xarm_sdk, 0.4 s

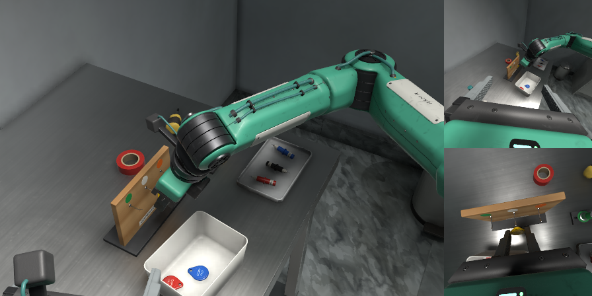R 608 -311 93, 42 -9 -90, -21 -98 0, 31. L 544 8 345, 22 -86 -45, -97 -20 -10, 110. Camera 330 257 823, 21 -69 -69, -96 -29 0
right.set_servo_cartesian([607.9, -310.8, 93.2, 179.8, -25.6, -12.1])
right.set_gripper_position(236)
left.set_servo_cartesian([543.6, 8.1, 345.3, -167.0, -62.2, -90.2])
left.set_gripper_position(850)

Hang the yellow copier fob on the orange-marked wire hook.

right.set_servo_cartesian([597.6, -345.7, 94.2, 179.8, -25.6, -12.1])
right.set_gripper_position(173)
left.set_servo_cartesian([543.7, 8.2, 345.0, -166.9, -62.2, -90.2])
